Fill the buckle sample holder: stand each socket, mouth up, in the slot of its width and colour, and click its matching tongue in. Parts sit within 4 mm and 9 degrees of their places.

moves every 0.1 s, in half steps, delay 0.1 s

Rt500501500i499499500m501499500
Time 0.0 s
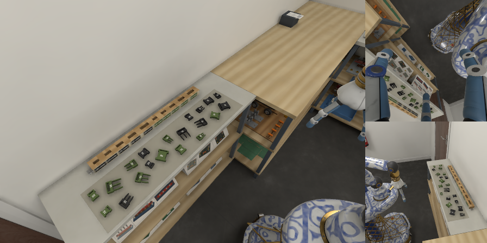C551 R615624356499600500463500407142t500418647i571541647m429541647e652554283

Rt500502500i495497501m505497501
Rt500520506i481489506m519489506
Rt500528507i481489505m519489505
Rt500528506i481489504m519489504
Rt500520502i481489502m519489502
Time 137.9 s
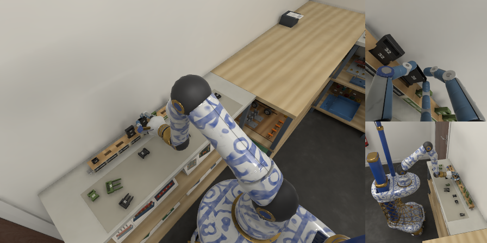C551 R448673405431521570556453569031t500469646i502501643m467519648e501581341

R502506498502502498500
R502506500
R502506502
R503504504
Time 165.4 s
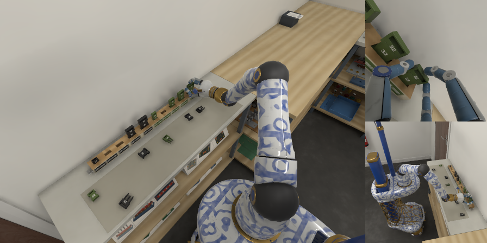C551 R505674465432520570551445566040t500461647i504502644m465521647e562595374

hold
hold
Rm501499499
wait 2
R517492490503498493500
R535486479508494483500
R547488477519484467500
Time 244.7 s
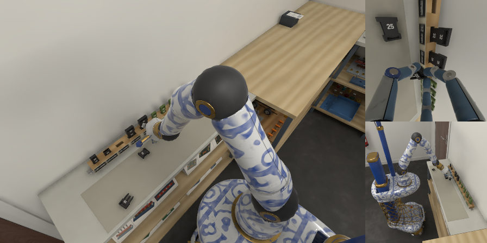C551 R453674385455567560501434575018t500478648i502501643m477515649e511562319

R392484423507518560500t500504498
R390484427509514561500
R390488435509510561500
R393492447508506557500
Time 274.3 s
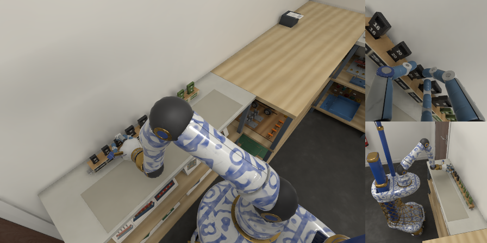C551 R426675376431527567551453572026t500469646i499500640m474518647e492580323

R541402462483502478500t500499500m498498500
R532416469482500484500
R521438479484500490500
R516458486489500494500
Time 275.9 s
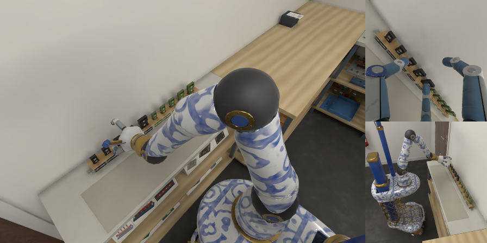C551 R436651366437548561544457579089t500446647i545526647m454526647e521555310

Rt500481500i516509499m484509499
Rt500481499i516509499m484509499
Rt500487500i513508499m487508499
hold
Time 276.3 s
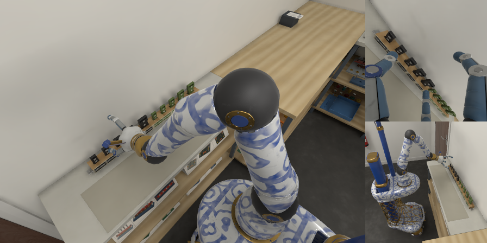C551 R436651366437548561544457579137t500422646i566538647m434538647e521555310

Rt500497500
Rt500499500
hold
hold
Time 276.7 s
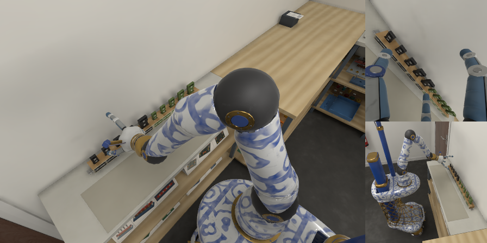C551 R436651366437548561544457579142t500417647i571541646m429541646e521555310

hold
hold
hold
hold
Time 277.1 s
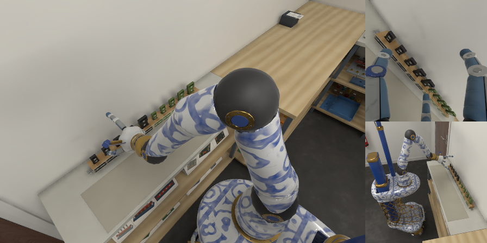C551 R436651366437548561544457579142t500418647i571541646m429541646e521555310

hold
hold
hold
hold
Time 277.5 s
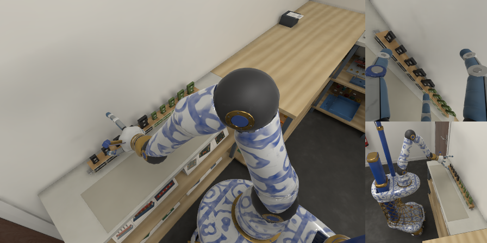C551 R436651366437548561544457579142t500418647i571541646m429541646e521555310

done
